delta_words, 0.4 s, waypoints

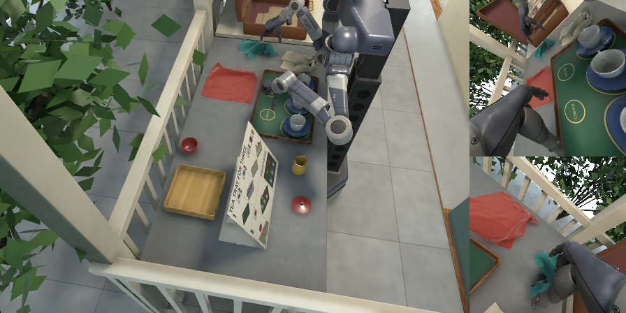R 199 1119 1579, 0 100 0, -99 0 16, 62, tips 15 -6 124, 15 99 125, 6 44 74, -10 40 66, -21 39 60. L 169 1122 1117, -18 98 -4, 16 -1 -99, 96, tips 15 12 123, 24 -106 124, 7 -106 125, -10 -40 66, -22 -39 60. Base. Camera 1270, 0 82 57, 100 0 0

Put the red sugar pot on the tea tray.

R right 0 close 1i500499500m500500499r500500499l499500499 L left 58 down 4 away 10 tipnear 1 ccw 25 tipleft 3t500499500i500500500m500500500r500500499l500500500 B500500500
